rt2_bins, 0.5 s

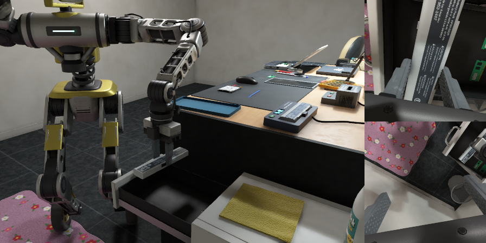R 399 60 604, 0 0 -100, 0 100 0, 110. L 451 321 139, 0 0 -100, 77 64 0, 43. Camera 1196 272 534, -93 14 -35, 14 99 0

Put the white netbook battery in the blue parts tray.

0 128 128 128 128 128 128 0 105 139 184 128 128 59 180
